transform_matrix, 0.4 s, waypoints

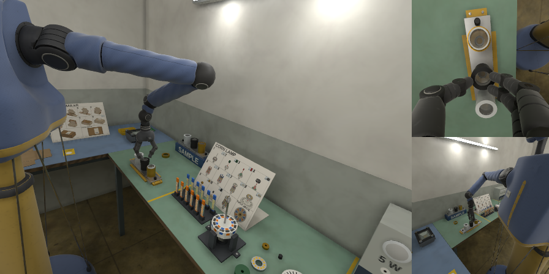R 379 -503 112, 0 -1 -100, -43 90 -1, 31, tips 0 -27 175, 15 28 177, -15 26 177. Base. Camera -833 -720 730, 93 -12 -36, -9 -99 10
matrix: -0.905 -0.426 0.004 0.379 -0.426 0.905 -0.008 -0.503 0.000 -0.008 -1.000 0.112; gripper: 0.031; thumb: 0.000 -0.027 0.175; index: 0.015 0.028 0.177; middle: -0.015 0.026 0.177
base: 0.000 0.000 0.000

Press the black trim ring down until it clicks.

matrix: -0.905 -0.426 0.004 0.379 -0.426 0.905 -0.008 -0.504 0.000 -0.008 -1.000 0.110; gripper: 0.017; thumb: 0.000 -0.024 0.176; index: 0.015 0.023 0.178; middle: -0.015 0.023 0.178
